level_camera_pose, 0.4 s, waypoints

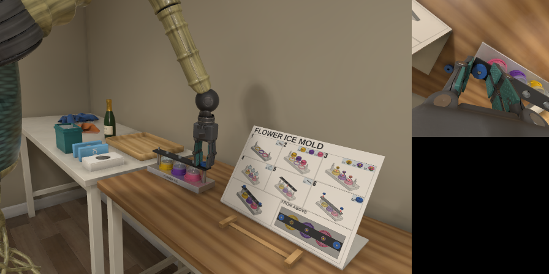R 12 334 946, 1 100 0, -89 1 46, 38. Base. Camera 451, 1 25 97, 100 -6 0
R503583487501600500411501546038 B500500500

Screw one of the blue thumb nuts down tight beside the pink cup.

R503583486500600501407501463038
